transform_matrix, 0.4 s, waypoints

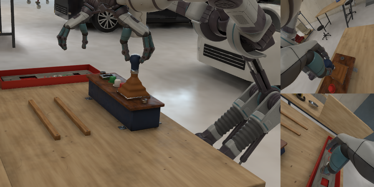R 816 -249 196, 1 0 -100, 98 19 1, 79, tips 21 8 153, 30 108 155, 5 108 155. L 657 272 259, 1 0 -100, 86 -51 0, 37, tips 22 -29 153, 30 -86 154, 6 -86 154. Base. Camera 1107 1713 606, -30 -90 -31, -95 30 6
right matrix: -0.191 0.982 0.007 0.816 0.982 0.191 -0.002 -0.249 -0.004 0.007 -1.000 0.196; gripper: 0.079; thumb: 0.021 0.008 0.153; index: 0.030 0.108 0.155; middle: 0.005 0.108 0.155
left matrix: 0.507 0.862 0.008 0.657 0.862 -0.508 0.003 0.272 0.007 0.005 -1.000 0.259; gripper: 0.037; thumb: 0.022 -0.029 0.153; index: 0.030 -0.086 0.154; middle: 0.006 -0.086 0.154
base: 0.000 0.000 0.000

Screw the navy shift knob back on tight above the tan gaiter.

right matrix: -0.191 0.982 0.007 0.816 0.982 0.191 -0.002 -0.249 -0.003 0.006 -1.000 0.196
left matrix: 0.492 0.870 0.008 0.657 0.870 -0.492 0.003 0.270 0.007 0.005 -1.000 0.258; gripper: 0.039; thumb: 0.022 -0.027 0.153; index: 0.030 -0.087 0.154; middle: 0.006 -0.087 0.154
